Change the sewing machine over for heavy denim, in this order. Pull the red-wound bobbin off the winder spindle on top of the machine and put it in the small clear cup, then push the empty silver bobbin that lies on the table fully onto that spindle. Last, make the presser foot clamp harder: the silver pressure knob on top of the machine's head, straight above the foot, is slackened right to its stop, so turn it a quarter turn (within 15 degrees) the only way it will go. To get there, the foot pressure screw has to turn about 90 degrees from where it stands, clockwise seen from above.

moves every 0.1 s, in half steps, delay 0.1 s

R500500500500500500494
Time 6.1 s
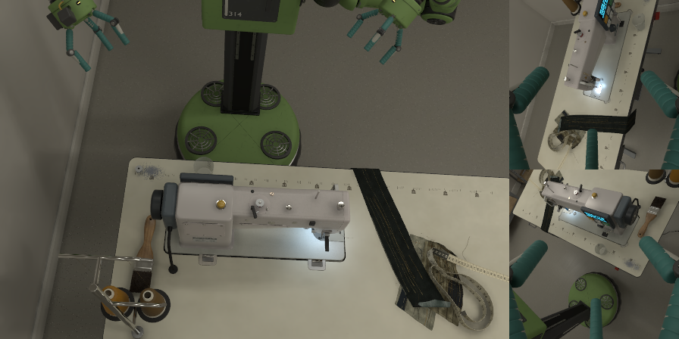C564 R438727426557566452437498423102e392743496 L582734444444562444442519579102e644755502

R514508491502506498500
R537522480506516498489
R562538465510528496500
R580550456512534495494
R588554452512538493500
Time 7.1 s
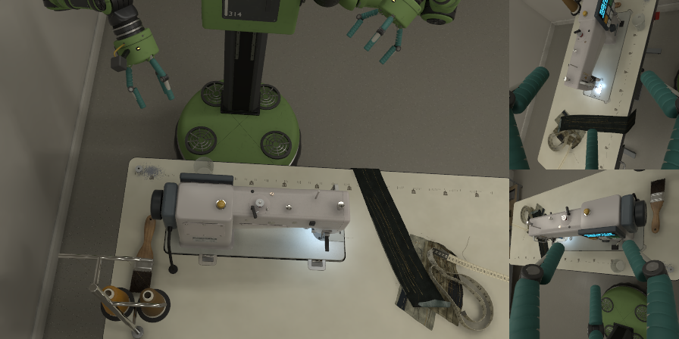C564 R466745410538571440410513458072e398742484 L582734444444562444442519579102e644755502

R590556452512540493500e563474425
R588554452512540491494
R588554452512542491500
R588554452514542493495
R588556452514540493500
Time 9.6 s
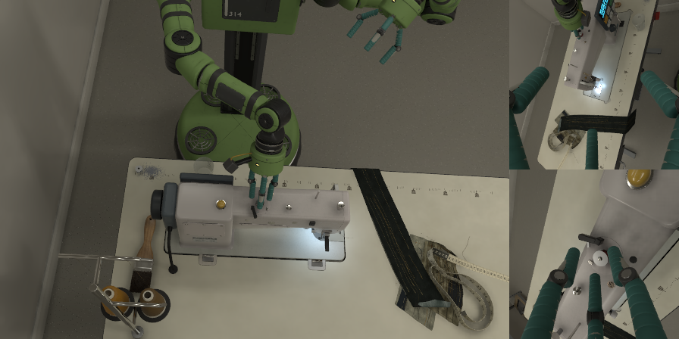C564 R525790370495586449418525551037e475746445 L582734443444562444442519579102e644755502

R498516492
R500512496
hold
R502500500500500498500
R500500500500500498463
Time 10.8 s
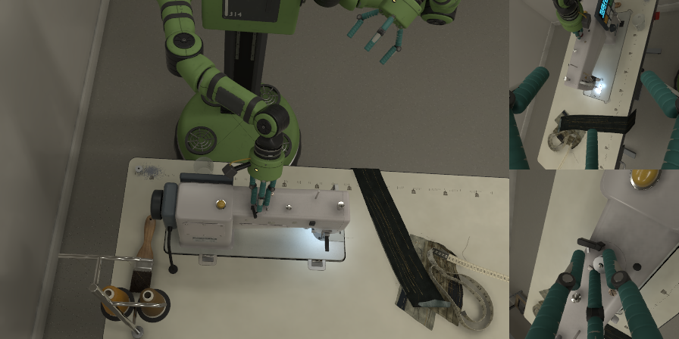C564 R525792369495586449418526551024e476748445 L582734443444562444442519579102e644755502

R499462512
R495462526
R487480555
R476504581
R467526600500502500500e408494498
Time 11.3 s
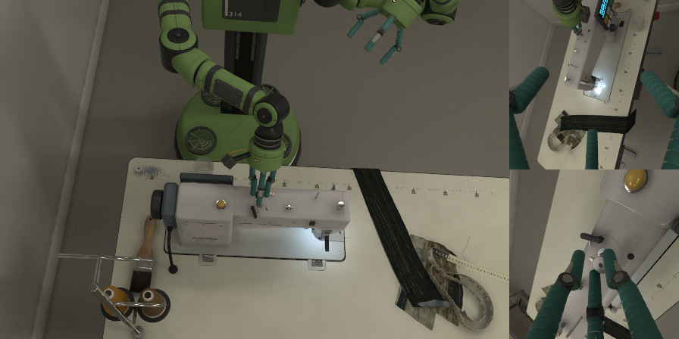C564 R524786374495586449418526551024e471744445 L582734444444562444442519579102e644755502

R459536606e408496504
R453548604
R446556597502502502500
R438566583
R429574567
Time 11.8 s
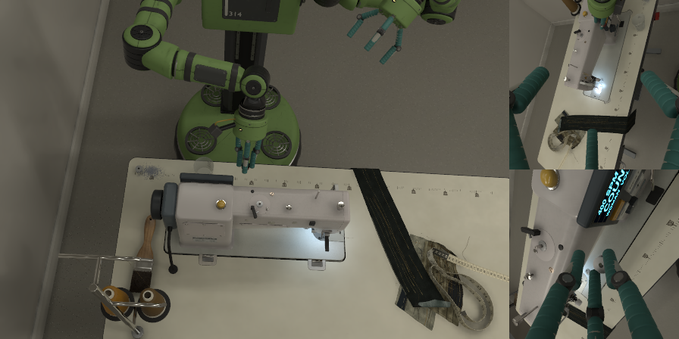C564 R514794397495585448419527551024e450745446 L582734444444562445442519579102e644755502

R422580552500500500500
R418584542
R417584534500502500500
R423584528e435538529
R443576521
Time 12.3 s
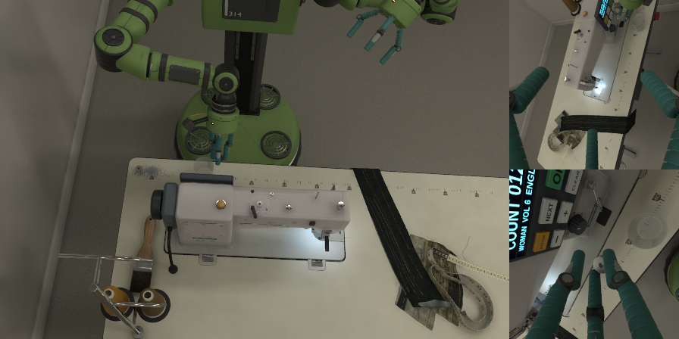C564 R496812409495585447419527552024e431754450 L582734444444562445442519579102e644755503

R466566512
R486542505
R496520500
R500504500
hold
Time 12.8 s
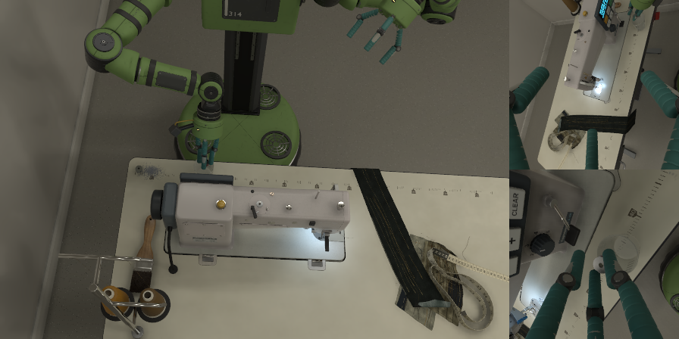C564 R488825412494585448419527552024e425760454 L582734443444562444442519579102e644755503

hold
R496518502
R492534504
R490544506
R494536504
R498532502
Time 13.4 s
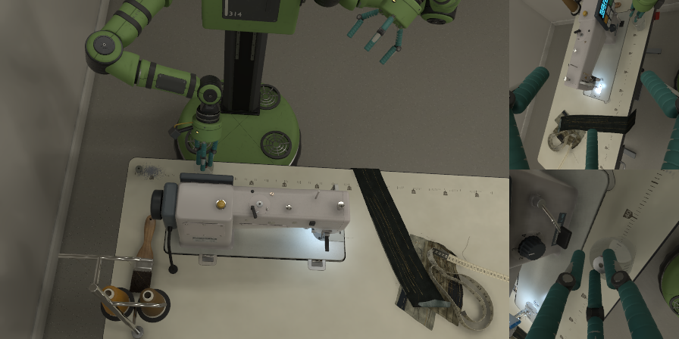C564 R487829412494585448419527553024e424763454 L582734444444562444442519579102e644755503

R500528500500500500510
R502518500498500500505
hold
hold
hold
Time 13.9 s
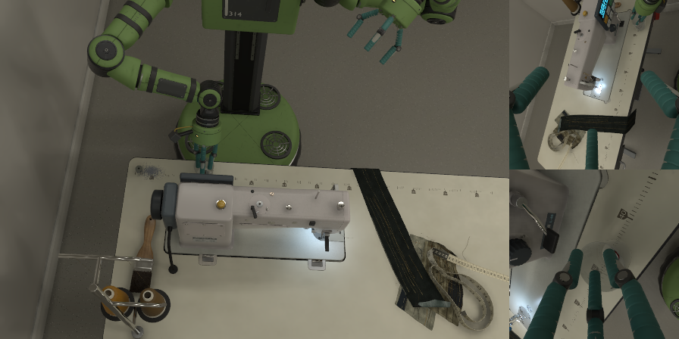C564 R487836413494585447419527552029e425767454 L582734444444562444442519579102e644755503

hold
R500498500500500500494
R500494500
R500480500e498480498
R496466502
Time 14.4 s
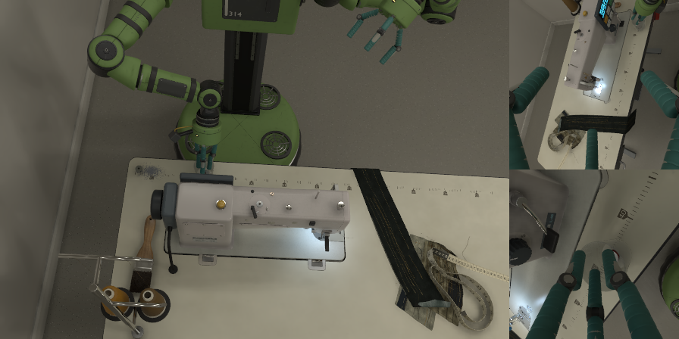C564 R487835413494585447419527552023e425767454 L582734444444562444442519579102e644755503

R480456505
R458458508502502500509
R429478513502506500500
R405502518502508500507
R391520523502508500500e425500570
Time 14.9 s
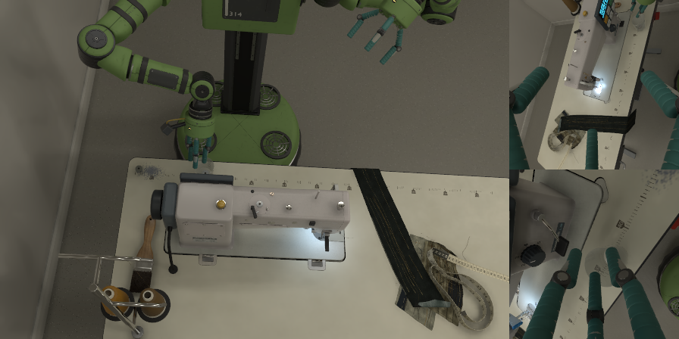C564 R480827414493585447420527553032e418761458 L582734443444562444442519579102e644755503

R391524523502506500500e426500578
R391522523500508500500e430500583
R393522523500508500503e436502587
R395524521502508502500
R403528517502508502500
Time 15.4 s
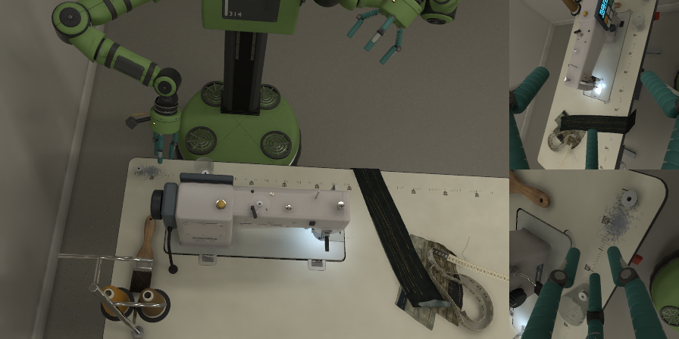C564 R455832419490585449424527559037e400761477 L582734444444562444442519579102e644755503

R428536507
R458538500
R484528497
hold
hold
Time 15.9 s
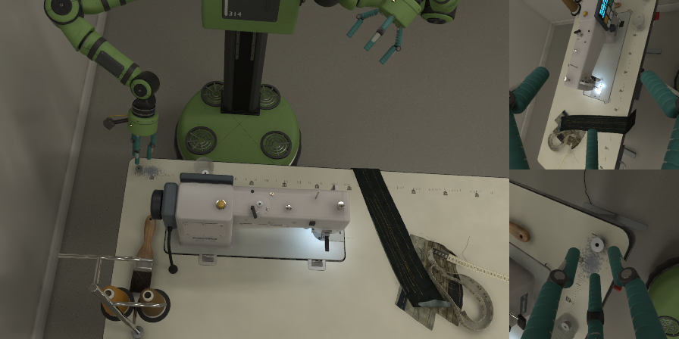C564 R440839421488586450425526562037e395763487 L582734444444562444442519579102e644755503

R500500500
hold
R500502496
R495512484
R491522472
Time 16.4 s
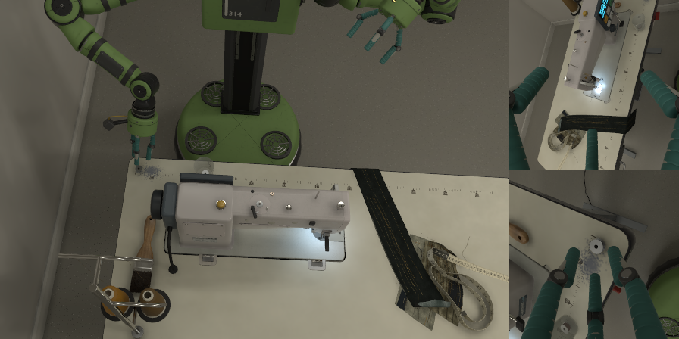C564 R440840421488586450425526562037e395763487 L582734444444562444442519579102e644755503

R489526468
R493524474500500498500
R495522484
R498522492
R498514496
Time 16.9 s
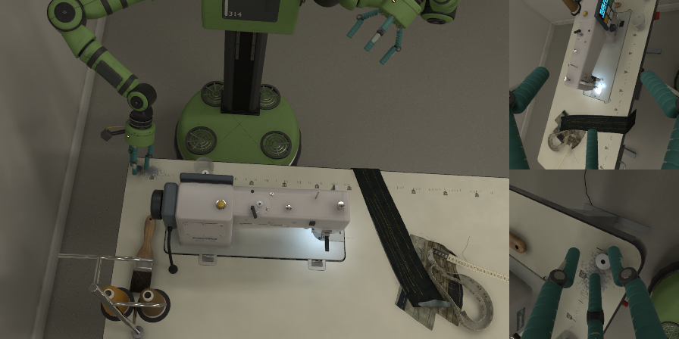C564 R438845415488586450426526562037e397765484 L582734443444562444442519579102e644755503

hold
R500502500500500500463
hold
hold
hold
